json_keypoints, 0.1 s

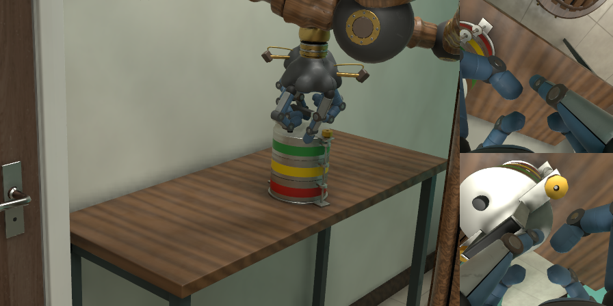R 518 -259 200, 0 1 -100, -11 -99 -1, 13, tips 0 2 177, 35 0 132, 0 34 132, -34 0 132. L 378 -54 217, -1 0 -100, -97 24 1, 15, tips 0 0 179, 34 0 132, 0 -35 133, -35 0 132. Camera -506 1327 711, 59 -74 -32, -77 -63 4
{"right": {"points": [518.1, -259.9, 319.5, 520.1, -242.8, 199.6, 516.4, -275.3, 199.4], "thumb": [0.0, 1.8, 177.0], "index": [34.5, 0.3, 132.3], "middle": [-0.3, 34.1, 132.4], "ring": [-34.0, 0.4, 132.5]}, "left": {"points": [379.3, -54.2, 337.1, 361.6, -49.7, 217.3, 395.3, -58.1, 217.0], "thumb": [0.0, -0.4, 179.0], "index": [34.5, -0.1, 132.2], "middle": [-0.3, -34.8, 132.6], "ring": [-34.5, -0.4, 131.8]}}

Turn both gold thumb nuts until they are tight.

{"right": {"points": [518.8, -258.1, 319.5, 520.7, -240.7, 199.5, 517.2, -274.6, 199.4], "thumb": [0.0, -0.4, 178.1], "index": [34.7, 1.0, 132.3], "middle": [-0.7, 34.7, 132.7], "ring": [-34.2, 0.5, 132.4]}, "left": {"points": [379.7, -54.2, 337.3, 362.3, -49.8, 217.4, 395.3, -58.1, 217.2], "thumb": [0.0, -0.6, 178.1], "index": [34.7, 0.8, 132.0], "middle": [0.3, -35.1, 132.9], "ring": [-34.5, -0.4, 131.7]}}
